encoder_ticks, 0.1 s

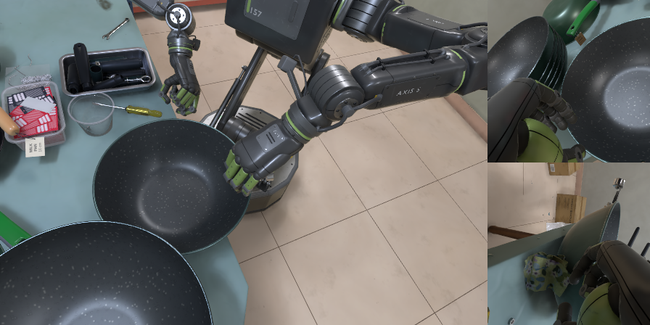R joints 85 54 -109 143 17 -58 12, 395 -113 88, 71 -19 -68, 14 98 -12, 13, tips 18 27 106, 18 67 108, 6 43 75, -10 40 66, -21 39 60. L joints 125 46 -120 99 104 -47 14, 534 169 232, 0 -1 -100, -82 57 0, 26, tips 15 -26 124, 21 -67 125, 4 -67 125, -12 -68 121, -28 -70 109. Torso joints 275. Camera 849 244 750, -53 -15 -83, -48 86 16
3015,2665,804,3678,2239,1393,2183,13,18,27,106,18,67,108,6,43,75,-10,40,66,-21,39,60,3465,2572,679,3174,3233,1519,2211,26,15,-26,124,21,-67,125,4,-67,125,-12,-68,121,-28,-70,109,275

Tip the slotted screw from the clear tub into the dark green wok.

3071,2706,822,3662,2395,1452,2171,13,18,27,106,17,68,107,6,43,75,-10,40,66,-21,39,60,3465,2572,679,3174,3233,1519,2211,26,15,-26,124,21,-67,125,3,-67,125,-12,-68,121,-28,-69,110,275
